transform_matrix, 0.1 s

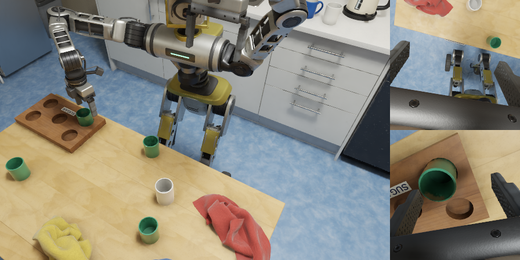R 340 -291 919, 0 0 -100, 31 95 0, 88. L 383 220 1322, 21 -2 -98, -9 -100 0, 110. Base. Camera 960 422 1691, -64 -27 -72, -40 92 1
right matrix: -0.952 0.306 -0.002 0.340 0.306 0.952 -0.004 -0.291 0.001 -0.004 -1.000 0.919; gripper: 0.088
left matrix: 0.975 -0.085 0.207 0.383 -0.083 -0.996 -0.020 0.220 0.208 0.002 -0.978 1.322; gripper: 0.110
base: 0.000 0.000 0.000

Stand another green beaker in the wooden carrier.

right matrix: -0.967 0.254 -0.002 0.341 0.254 0.967 -0.003 -0.256 0.001 -0.004 -1.000 0.928
left matrix: 0.975 -0.085 0.207 0.383 -0.083 -0.996 -0.019 0.220 0.208 0.002 -0.978 1.322
